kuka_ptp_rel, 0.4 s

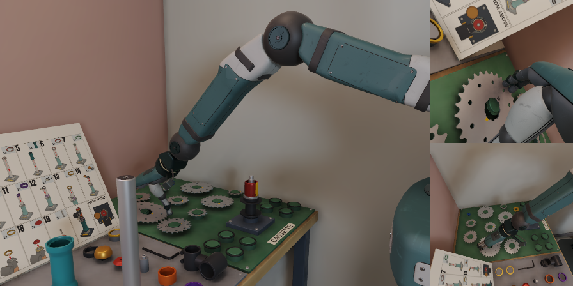R joints 1 60 77 -2 -22, 777 -5 31, 16 -22 -96, 95 29 9, 96, tips 15 -15 121, 21 109 123, 4 109 124. Torso joints 646. Base. Camera 83 632 405, 58 -79 -20, -81 -59 -1

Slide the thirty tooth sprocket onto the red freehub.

PTP_REL {A1 -0.10, A2 0.95, A3 -1.07, A4 0.13, A5 0.07}
